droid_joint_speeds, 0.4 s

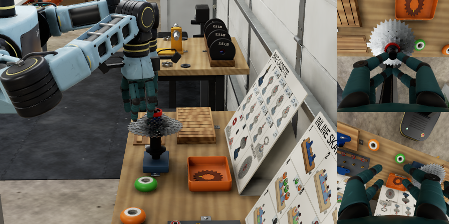R joints 96 60 -76 116 -79 106 128, 413 -233 230, 0 0 -100, -33 94 0, 42, tips 19 -29 131, 19 29 131, -19 29 131, -19 -29 131. L joints 99 7 -86 86 -82 95 -10, 425 -53 194, 0 0 -100, 0 -100 0, 14, tips 19 15 131, 19 -15 131, -19 -8 128, -19 5 128. Torso joints 702. Base. Camera 502 -1459 682, -1 94 -35, 100 1 -2

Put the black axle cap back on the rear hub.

[0.00, 0.00, 0.00, 0.00, 0.00, 0.00, 0.00, 0.62, 0.000, 0.000, 0.000, 0.000, 0.000, 0.000, 0.000, 0.000, 0.000, 0.000, 0.000, 0.000, -0.04, 0.01, -0.03, 0.03, -0.03, -0.04, 0.01, 1.00, 0.000, 0.000, 0.000, 0.000, 0.000, 0.000, 0.000, 0.000, 0.000, 0.000, 0.000, 0.000, 0.000, 0.000, 0.000, 0.000]
